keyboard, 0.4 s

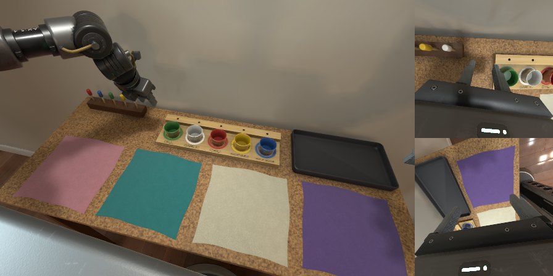R 413 354 171, 0 100 0, -26 0 -96, 110. L -212 471 555, 15 92 35, 92 0 -40, 39. Base. Head 16 51. Camera 1447, 0 78 63, 100 0 0

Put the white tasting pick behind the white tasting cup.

L> a59 f1 w30 i2 q4 l1 x7
